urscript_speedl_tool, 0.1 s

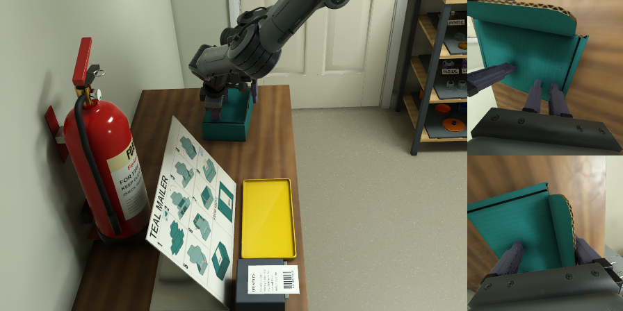R -41 936 1378, 4 99 -10, 98 -5 -20, 90. L -119 936 1303, -5 94 35, -16 34 -93, 19. Base. Camera 1025, -4 65 76, 100 7 0

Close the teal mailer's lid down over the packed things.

speedl(in_tool([-0.008, 0.054, -0.139, 0.00, 0.00, 0.00]), a=5) # right
rq_move(11) # right
speedl(in_tool([0.000, 0.000, 0.000, 0.00, 0.00, 0.00]), a=5) # left
rq_move(202) # left
set_base([0.000, 0.000, 0.00])
